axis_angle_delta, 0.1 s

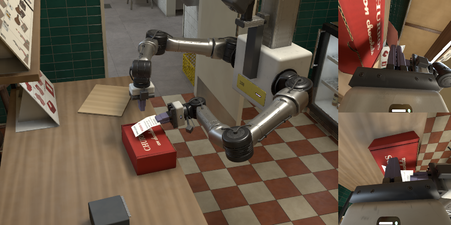R 576 -91 169, 2 -1 -100, -99 13 -2, 0. L 538 -1 146, 98 -11 -15, 15 -1 99, 0. Base. Camera 1130 1274 1022, -38 -77 -51, -90 44 2

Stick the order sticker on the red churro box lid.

right position: 0.4 1.6 -0.7; gripper: 0.0
left position: 0.0 0.0 -0.7; gripper: 0.0
base: 0.0 0.0 0.0
